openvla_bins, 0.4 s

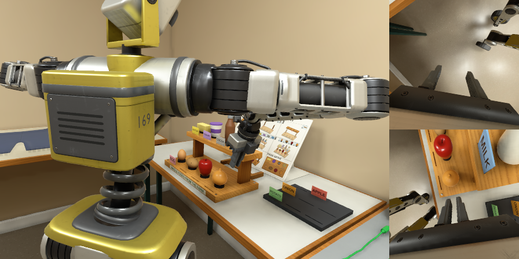R 144 119 856, -22 82 52, 85 -10 52, 12. L -349 76 995, -3 97 24, -11 23 -97, 59. Base. Camera 462, 3 -97 -24

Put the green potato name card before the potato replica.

200 149 127 116 130 120 28 128 128 128 128 128 128 136 128 128 128
